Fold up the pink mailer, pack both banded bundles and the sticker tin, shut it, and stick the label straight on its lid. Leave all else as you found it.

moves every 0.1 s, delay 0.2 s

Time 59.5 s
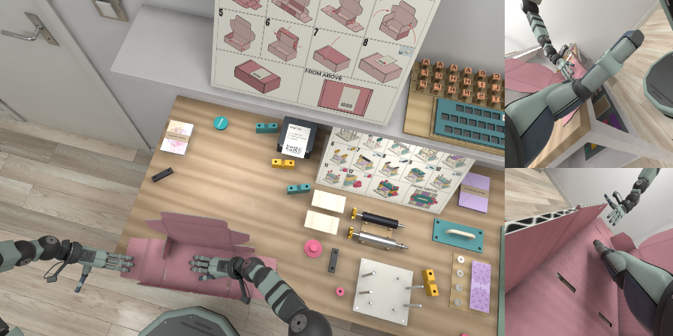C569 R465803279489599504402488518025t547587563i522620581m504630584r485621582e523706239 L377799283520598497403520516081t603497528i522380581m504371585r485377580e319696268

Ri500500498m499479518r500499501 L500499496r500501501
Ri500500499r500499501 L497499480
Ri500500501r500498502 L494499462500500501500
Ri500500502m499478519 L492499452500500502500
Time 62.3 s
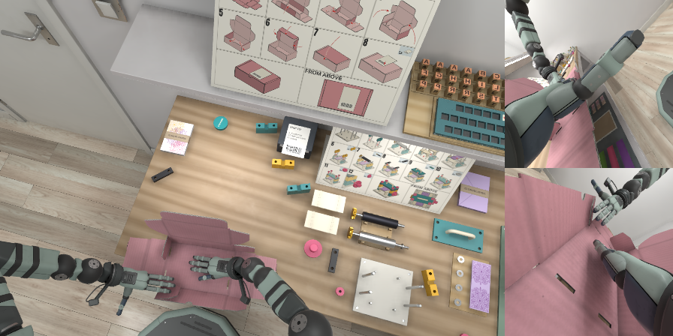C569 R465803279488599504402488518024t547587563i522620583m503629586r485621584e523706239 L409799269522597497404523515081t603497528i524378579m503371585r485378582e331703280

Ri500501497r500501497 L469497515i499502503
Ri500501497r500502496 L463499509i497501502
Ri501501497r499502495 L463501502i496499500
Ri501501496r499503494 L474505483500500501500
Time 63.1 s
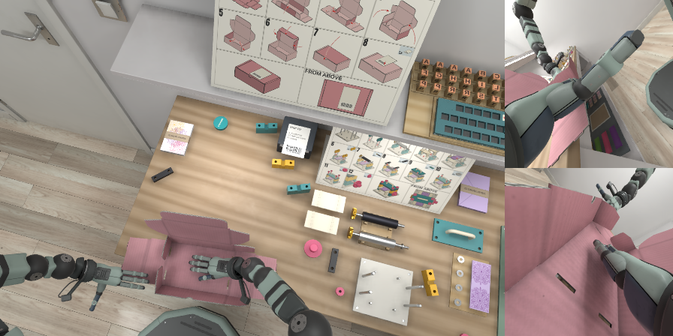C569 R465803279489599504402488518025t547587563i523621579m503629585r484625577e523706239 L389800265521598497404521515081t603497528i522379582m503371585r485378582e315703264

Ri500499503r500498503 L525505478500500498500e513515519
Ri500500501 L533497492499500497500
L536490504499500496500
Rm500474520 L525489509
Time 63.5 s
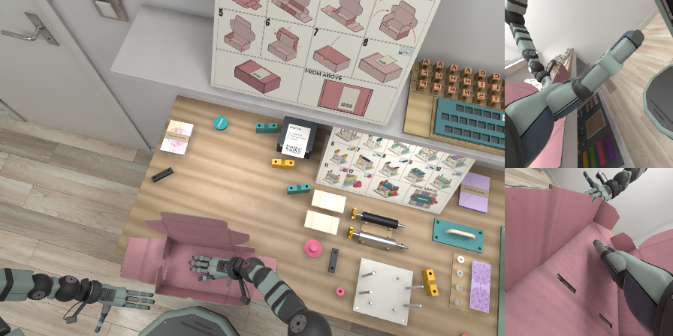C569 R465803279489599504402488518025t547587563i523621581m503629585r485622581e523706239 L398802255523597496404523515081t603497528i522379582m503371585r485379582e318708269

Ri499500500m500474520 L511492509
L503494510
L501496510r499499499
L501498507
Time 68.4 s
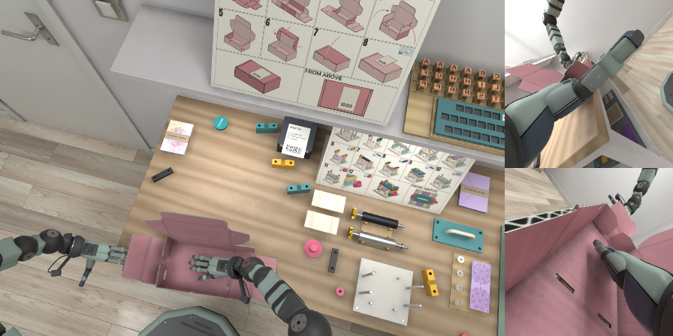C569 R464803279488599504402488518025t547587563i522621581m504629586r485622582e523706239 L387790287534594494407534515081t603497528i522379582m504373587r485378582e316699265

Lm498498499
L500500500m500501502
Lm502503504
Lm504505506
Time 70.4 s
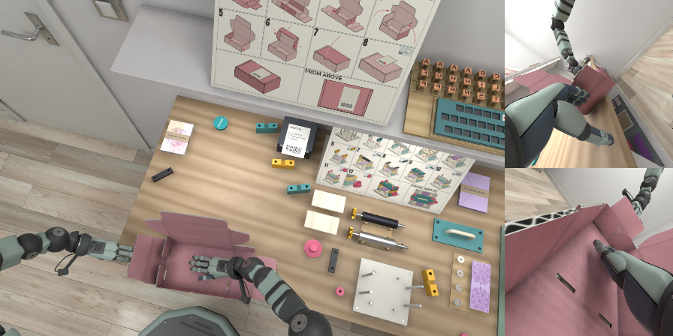C569 R465803279488599504402488518025t547587563i522621581m503629585r485622582e523706239 L394782287542591494410542514069t513501605i518418606m503421605r490416602e314700264

L520486497t500496500i500504500m500503500r500505500
L522489496t500495500m500501500r500504500
L523492496t501486499i500508500m500502500
L523497496t501476496i500513499m500505499
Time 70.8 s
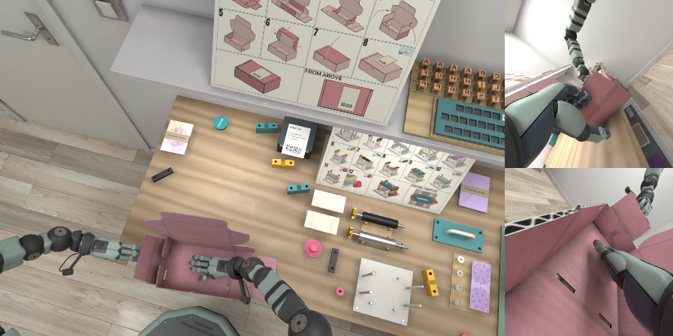C569 R465803279489599504402488518025t547587563i522621581m504629585r485622582e523706239 L402776286549587492414550513054t513494604i518426605m503428605r490425602e316699265

L523501496t500502500i500501500m500499500
Rm500474520 L523505497m500498500
L523507497m500496501
L522510497m500497500
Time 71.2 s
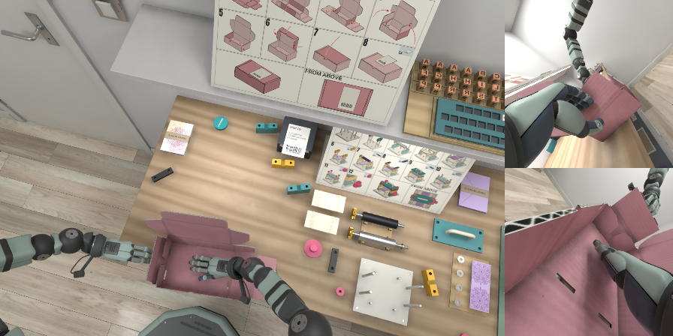C569 R465803279489599504402488518025t547587563i522621581m504629585r485622582e523706239 L412775284549587492414550513037t513482604i518433605m503431605r490428602e322698272

L520513497
L519516497i500498500m500498500
L518517497
L512512498
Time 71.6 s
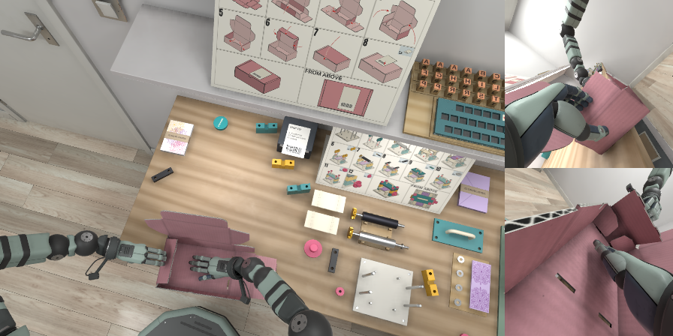C569 R465803279489599504402488518025t547587563i522621581m504629585r485622582e523706239 L420779283549587492414550513051t513492604i518430605m503428605r490428602e330701280

hold
Ri501500500 Lm500500501
hold
Lt500498500i500502500r500502500
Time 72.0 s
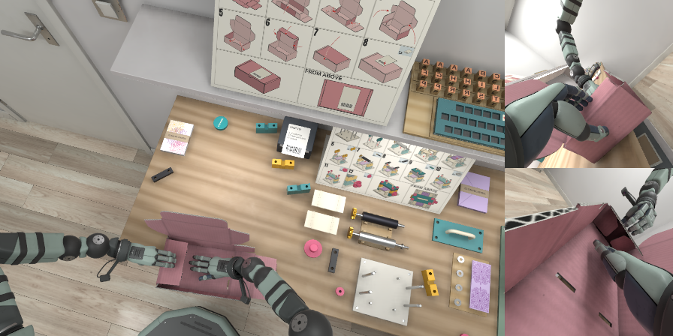C569 R465803279489599504402488518025t547587563i522621581m504629585r485622582e523706239 L425783282550586492415550513053t513493604i518428605m503427605r490428602e334703282

Rm500473521 L503502499t500495500i500505500m500505500r500505500
L507502499t500491500i500509500m500508500r500508500
L506505499501501506500t500489500i500511500m500511500r500510500
L504509500502500512500t500496500i500502500m500502500r500505500e511491506
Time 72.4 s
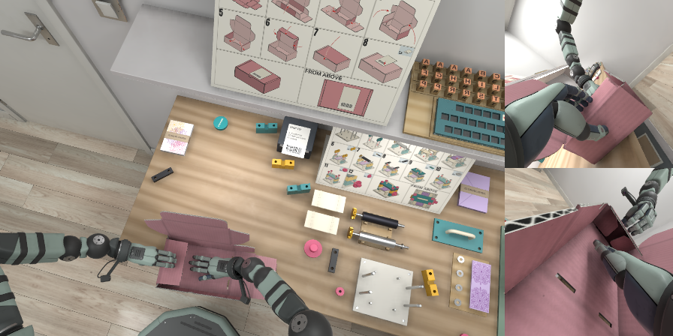C569 R465803279489599504402488519025t547587563i523621581m504629585r485622582e523706239 L426783282550586492415550513045t513489604i518432605m503430605r490432602e335703283

L502512500502500515500t500493499i500502500r500501500
L501513500502500515500t500493499m500498500
L500514500502500515500t500494499r500501500
Rm500473520 L498515500502500515500
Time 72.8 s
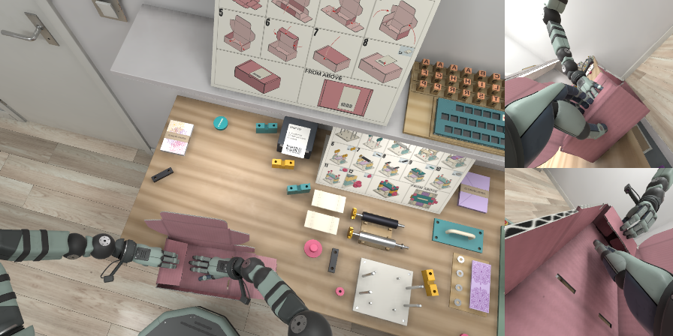C569 R465803279489599504402488519025t547587563i523621581m503629585r485622582e523706239 L426785282535594495408535515042t513487604i518434605m503432605r490436602e339698285

L498515500501500513500
L498511501501500510500t500494500i500505500m500503500
L498507501501500507500
Rm500472520 Li500505499m500503500
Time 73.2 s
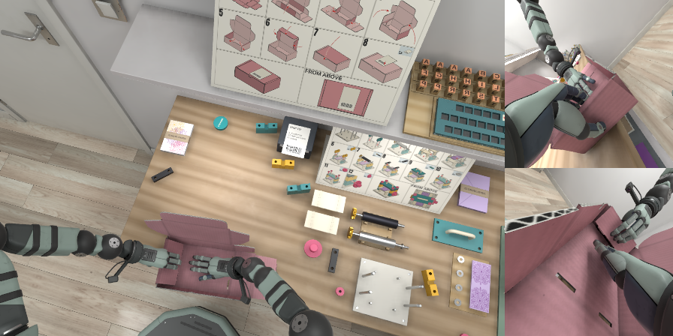C569 R465803279488599504402488518025t547587563i523621581m504629585r485622582e523706239 L426790282518598497403519516038t513484604i518435605m503432605r490437602e347695288

Lt501494499i500506499m500503500r500502500
Lt501492499i500507499m500504500
L498501500t501491498r500502500
L497502500t501490498i499508499m500503499r500503500
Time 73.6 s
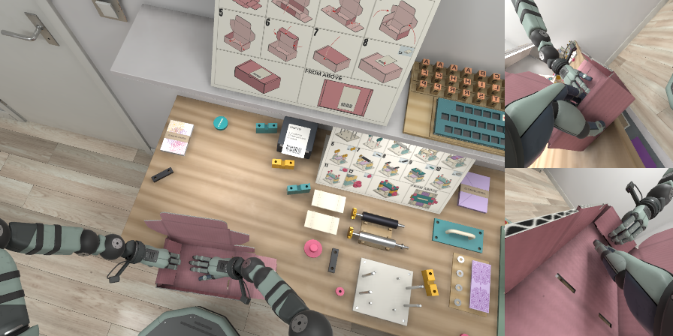C569 R465803279488599504402488518025t547587563i523621581m504629585r485622582e523706239 L425791282515599497403516516033t513482604i518437605m503436605r490438602e348694288

L496503501t501488498i499509499m500503499
L494503500499500500500t501488498i500510498m500504499r500503499
L491501500496499499500t501488498i500510498m500504499r500504499
L490500500493499499500t501488497i500512497m500505499
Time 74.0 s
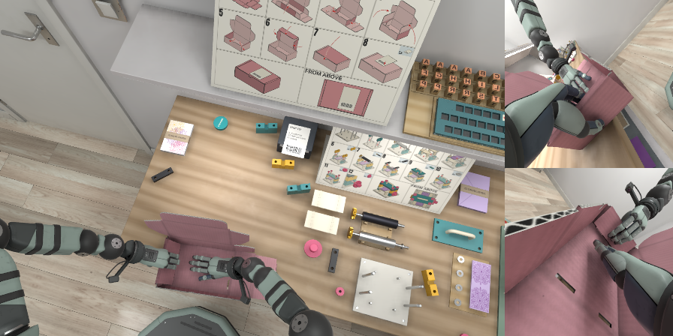C569 R465803279488599504402488518025t547587563i523621581m504629585r485622582e523706239 L424791282516599497403516516028t513478604i517439605m503438605r490439602e347694288

L491499500490500498500t502489497i500514497m500507499r500505499
L493498500487500498500t502489497i499515497
R504510496 L494498500485499498500t502489497i499515496m501508498
Rm499472521 L494498500487499498500t503488497i499515496r501507498
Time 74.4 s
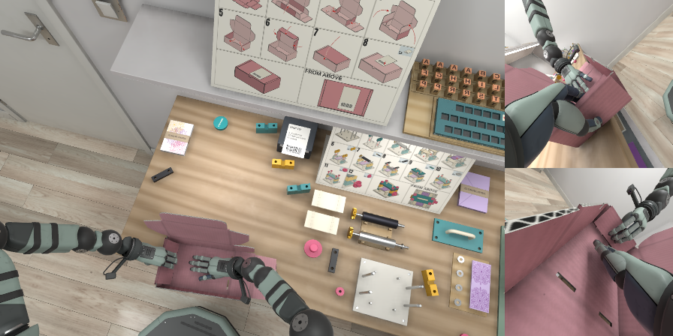C569 R464803279488599504402488518025t547587563i523621581m504629585r485622582e523706239 L423791282519597484403521513023t512475603i518439605m503438605r489438602e345696288

L495499500t503485495i500517495m501509497
Lt503485495m500509497
Lt503484494i500517495m500510497
Ri499499501 Lt504483494i499517495
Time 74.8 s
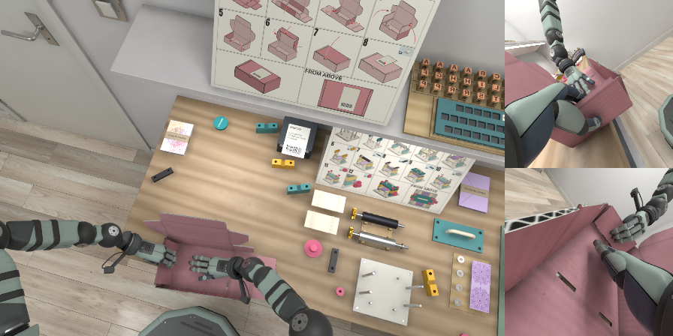C569 R464803279489599503402488518025t547587563i523621581m504630585r485622581e523706239 L423790282520594473403524510021t512474603i518441605m504439605r490439602e345698288

Lt504482493i499518494m500510497
L496498499t504481493
L496497499t504480492i500519494m500510497r500507498
Rr500499501
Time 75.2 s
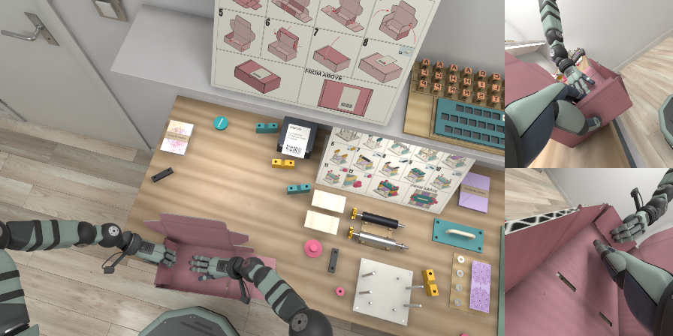C569 R464803279489599503402488518025t547587563i522621581m504630584r485622581e523706239 L423790282520594473403524510020t512474603i517442605m503440605r490439602e345698288

Lt505477490i500521493m500512496
Lt505475490
hold
Lt505473488i499522492m501512496r501507499
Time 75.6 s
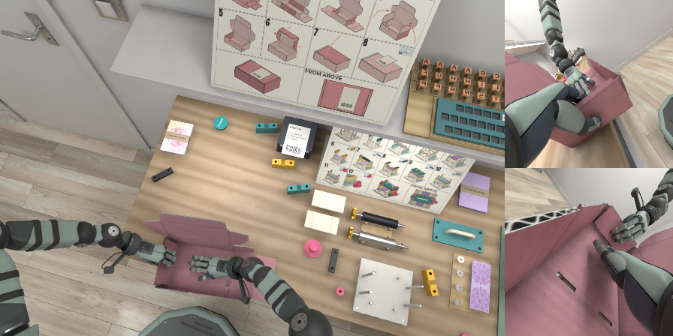C569 R464803279489599503402488518025t547587563i522621581m504630584r485622581e523706239 L422790282520594473403524510019t512474603i518443605m503441605r489440601e345697288

Ri500499501
Lt506472487i499523491m501513495
L496496499t506471486r500508498
Ri500499502r500499502 L496495499
Lt507468484i501526490m501514495r500508498
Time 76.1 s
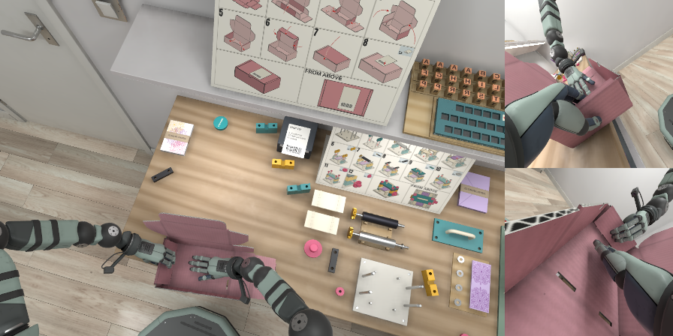C569 R464803279489599503402488518025t547587563i522621581m504630584r485622581e523706239 L422790282520594473403523510019t511473604i515443605m503441605r490441602e345697288

Lt508467483m501514495r501508498
Rr500498503 Lt508465482i500526489m500514495r501508498
Ri500497503r500496504
Rr500499501
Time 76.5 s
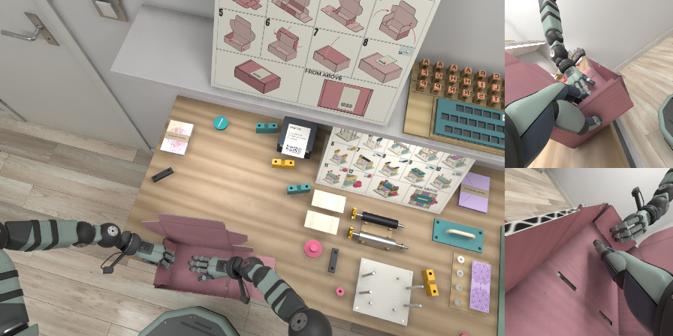C569 R464803279489599503402488518025t547587563i523621581m504630584r485622582e523706239 L422789282520594473403524510017t513474604i522445605m504443605r490442602e344697287

Rr500496504
Ri499500500m498472521r500500499 L498496500
L498495500
Rr500501498 L498494500
hold
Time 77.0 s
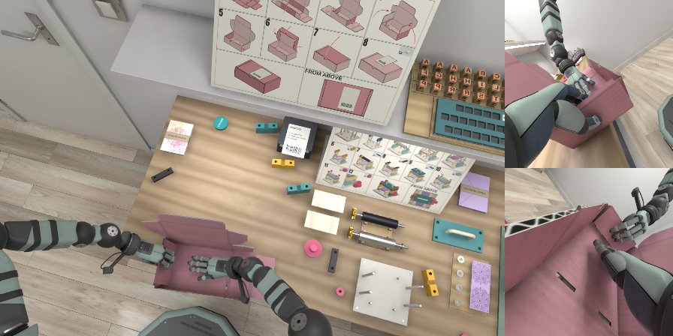C569 R464803279489599504402488518025t547587563i522620582m504629585r485621583e523706239 L422789282520594473403523510017t512474604i520445605m503443605r490442602e344697287

Ri500499500m498471521r500500498
Ri500500499r500500498
Ri500499500r500500498
Rr499500498
Ri500500501r499500497
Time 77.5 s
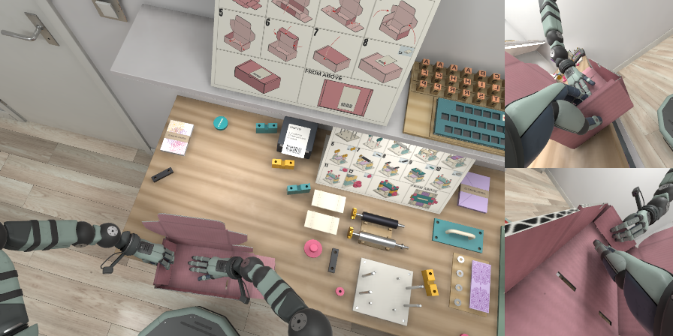C569 R464803279489599504402488518025t547587563i522620581m504630585r485621583e523706239 L422789282520594473403523510017t512474604i520445605m502443605r490442602e344697287

Ri500499501m498470521 L498496500
Ri500499501r500498499 L499497500500499501500t508465480i497525488m501514494r500508498
Ri500500501r500500498 L500499499500499502500
Ri500499502m497470522r500502499 L500501500500500503500
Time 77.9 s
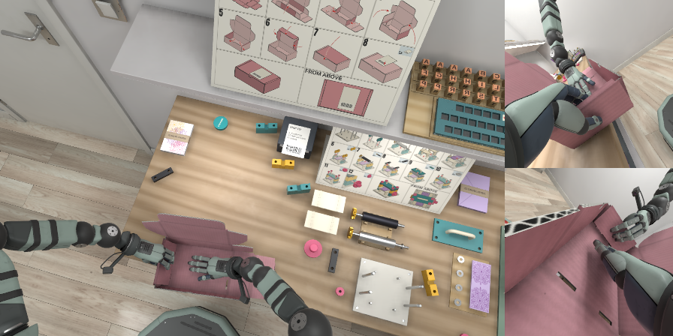C569 R464803279489599503402488518025t547587563i522620581m504630585r485621581e523706239 L422789282520594473403523510017t512474604i519445605m502443605r490443602e344697287

Ri500499501 L500502500500500503500i500524489m502513494
Ri500501499r500502500 L500504501500500503500
Ri501500500r500499502
Rm498470522 L499504500
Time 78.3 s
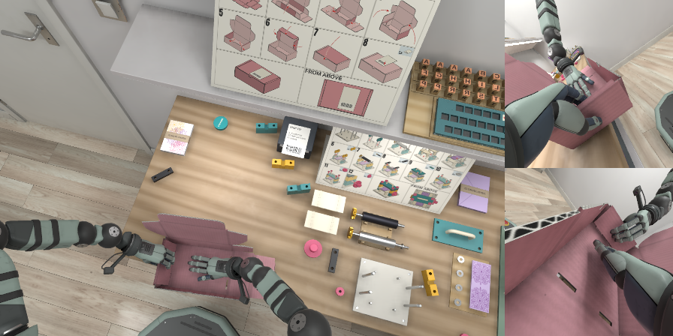C569 R464803279489599503402489518025t547587563i522621581m503630584r485623579e522706239 L422789282517595473403520511017t512474604i517446605m504444604r489444602e346696288

Ri500499501
Ri500500499
Ri500499500 Lm500511496r501507498
Ri500499501 L499504499500499502500
Rm499469522 L499505499500499503500
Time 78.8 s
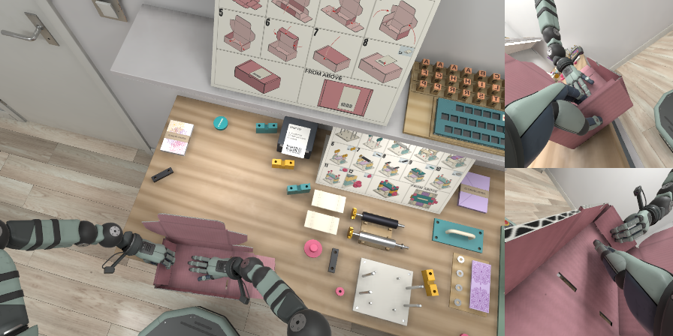C569 R464803279489599503402489518025t547587563i523621580m503630584r485622581e522706239 L422790282516595474403520511017t513475604i518446605m504445604r489444601e347696288

Ri500501500 L499506499500500503500
Ri500499501 L499507500500500504500
Ri500499501
L499507499
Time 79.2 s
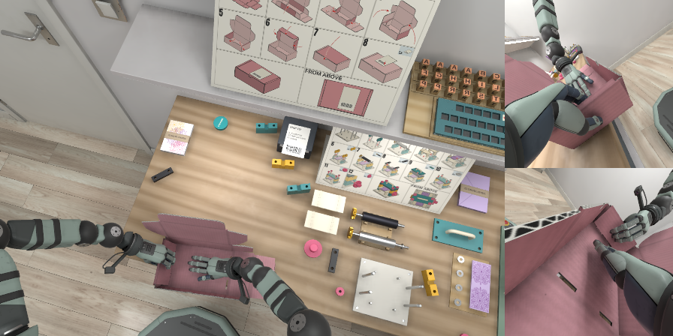C569 R464803279489599504402489518026t547587563i523621580m503630584r485622581e522706239 L422790282514596474402517512017t513475604i518446605m504445604r490444601e348695289

hold
hold
L499508499500500503500
L499509499500500504500
L499510500t505462479i499522491r500503500
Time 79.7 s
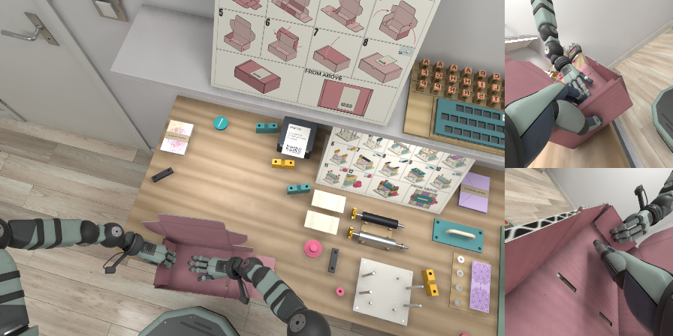C569 R464803279489599503402489518025t547587563i523621581m503630585r485622581e522706239 L422790282513596475402516512017t513475604i518447604m504445604r490445601e349694289

L499511500499499504500
hold
Ri500499501
Rm499470522 Lr500504499
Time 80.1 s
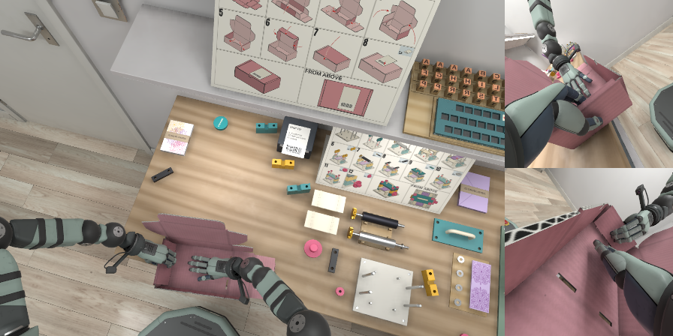C569 R464803279489599504402489518025t547587563i523621581m503630585r485622581e522706239 L423790282510596475402514513017t512475604i513447604m504445604r490445602e350694289

hold
Lt505464481i503520492m500509497
Ri500499501 L498509500496499501500t504471487i503516495m500507498r500503500
Rm499470522 L498508501491498500500t503476491i503513497m500505499r500502500
Ri500499502 L498510501488497498500t503479492i504511497
L498512500487497497500t502482494i502510497m500504499
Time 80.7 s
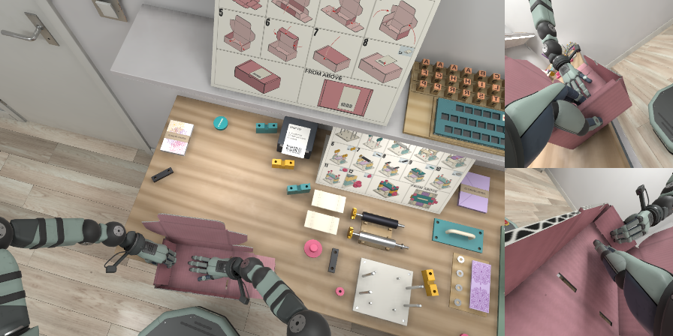C569 R464803279489599503402489518025t547587563i523621581m503630584r485622581e522706239 L423790282511595470402515512017t512475604i515446605m504445604r489444602e350695289

L498513499487497498500t501483495i501509498m500504500r500502500
Ri499500500 L499514498487497499500t501485496i500508498m500504500
Ri499499501 L499514498488498499500t501486496i499508498m500504499r500502499
L498513498491498500500i499508498
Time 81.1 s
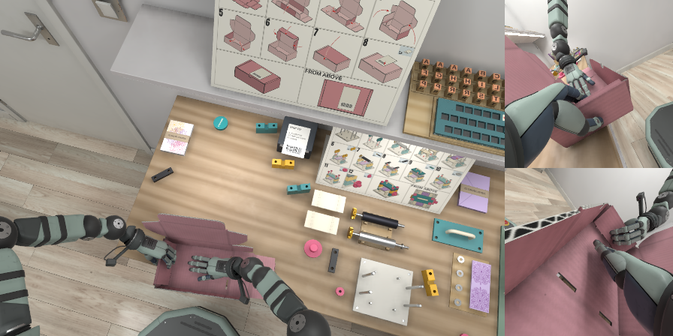C569 R464803279489599503402489518025t547587563i523621581m504630584r485622581e522706239 L423791282517587454403522505020t513477604i518446605m504443605r489441603e349702290

Ri500500501 L498512497494498501500t500486497i499507498
Lm500504499r500502500
Rm499469522
Ri500499501
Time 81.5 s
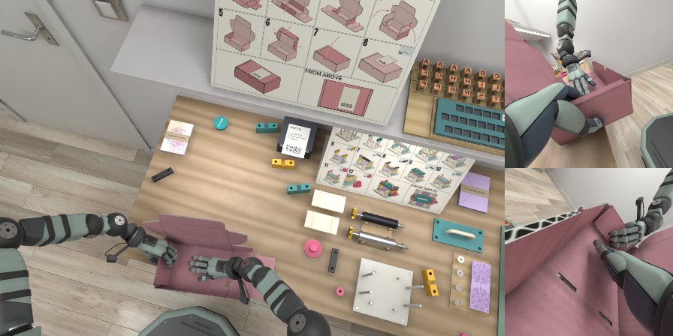C569 R464803279489599503402489518025t547587563i522621581m503630584r485622581e522706239 L423791282519583448403524502021t514478604i518445605m504443605r489441602e349705290

Lt500489498i499505499m500503500r500502500
Ri500499501 L498510497t500496500i500502500m500501500r500501500
Ri500499500 L499510497t500501500i500499500m500500499r500500499
Ri500500499 Lm500500499r500499500
Ri500500499 L499509497m500499500
Ri500500499 L499509497t500499499i500499499r500499500
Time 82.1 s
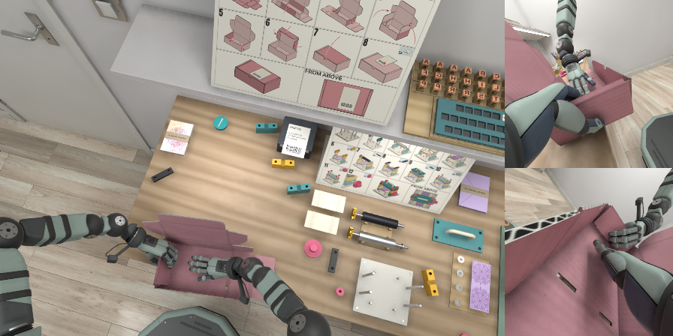C569 R464803279489599503402488518025t547587563i522620582m504629585r485622581e522706239 L423792282518584448403523503026t514481605i518444606m504442605r489439602e349705290

Ri500500499 Lt500500499i500498499m500498500r500498500
Ri500500498 Lt500499499i500498500
Ri500500498m499470522
Ri500500497 Lt499498500m499499500
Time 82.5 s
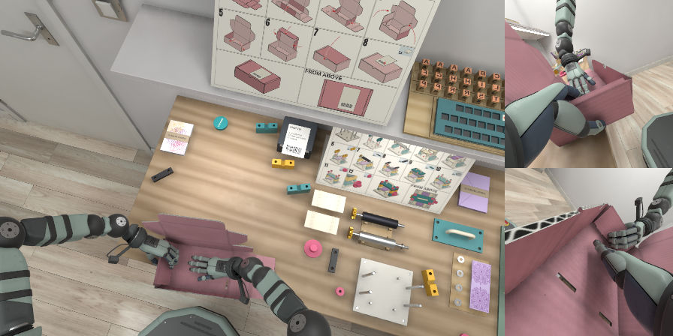C569 R464803279489599503402489518025t547587563i522620582m504629585r485622581e522706239 L424792282519584449403523502030t514483604i518442605m504439605r489437602e350705290

Ri500501496 Lt499494499i499502499m499501500r500501499
Ri500501496 Lt500490499i499505499m499503500r500502499
Ri500500498 Lt500488498i499506499m500504500
Ri500501500m499469522r501499501
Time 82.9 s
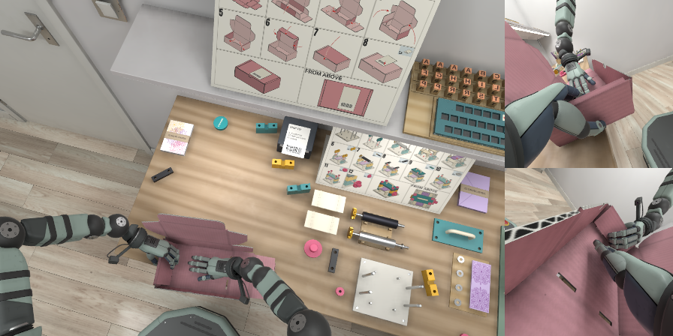C569 R464803279489599503402489518025t547587563i522620580m504630584r485622581e522706239 L424793282519584449403523502030t514483604i518442605m503439605r489436602e350705290

Ri500502500r500500501 Lt500488497i500504499m500503499
Ri500501500 Lt500490498i500502499m500501499
Ri500498503 L498508498t499494499i501500500
L498510498494499501500t499496499i500499500m500499500
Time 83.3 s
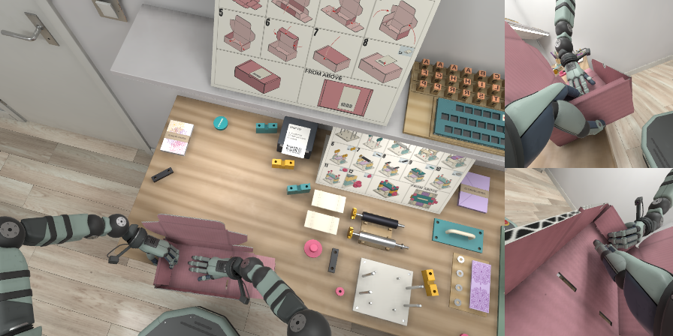C569 R464803279489599503402489518026t547587563i522623578m504630584r485622581e522706239 L424793282518584449403522503026t514481604i517444605m503441605r489438602e350705290

Rr501498502 L498511498492499501500r500500501
Rr500499500 L498512498491499501500t499497499
Rr501498502 L498513498491499502500t500495499
Rr500500499 Lt500490499i500503500m500502500r500502500
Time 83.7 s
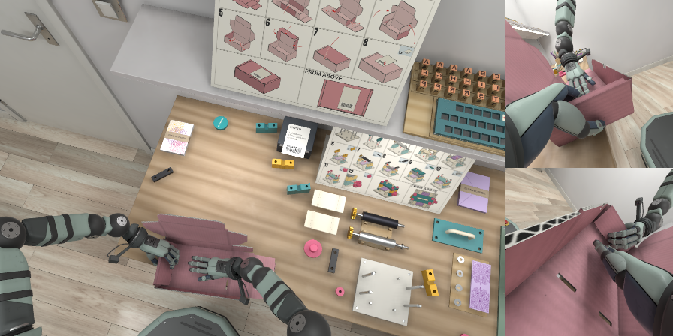C569 R464803279489599504402489518025t547587563i522621581m503629585r485622582e522706239 L424792282518583447403523503029t513483604i517443605m503440605r489437602e350706291

L497514498492499502500t501487498i500505499m500503500
hold
Lt500489498i500502499m500501499r500502499
Rr500500501 Lt500492499i500500499
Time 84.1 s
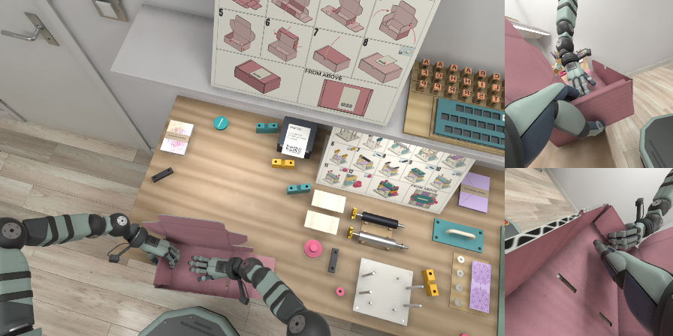C569 R464803279489599504402489518025t547587563i522621581m503629585r485622581e522706239 L424792282518583447403523502027t513483604i517444605m503441605r489438602e351706291

Rm500470522 Lt500494499i500499500m500499500r500501500
L497514498492499502500t500489498i500502500m500501500
L497514498492499504500t502476493i500510498m500505499r500503500
Rm501470522r500500499 L496514498492499506500t504463485i499518494m500509497r501505499
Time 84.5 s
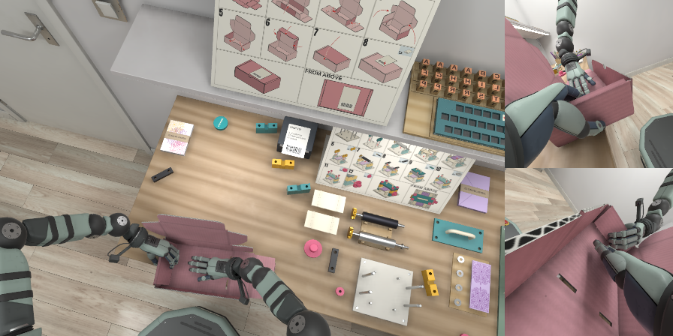C569 R464803279489599504402489518025t547587563i522621581m503629585r485622582e522706239 L424792282518583447403523502028t513483604i517444604m503441605r489439602e351706291

Ri500499501 L496513498492498507500t504460481i499519492m501510496r501506498
Rr500499500 L496513498492498507500t505460480i499518492m501509497r500505499
Rr500500501 L495512499492498507500i500517493m500508498r500504499
Ri500499502 L495511499492498507500t505462481m500507498
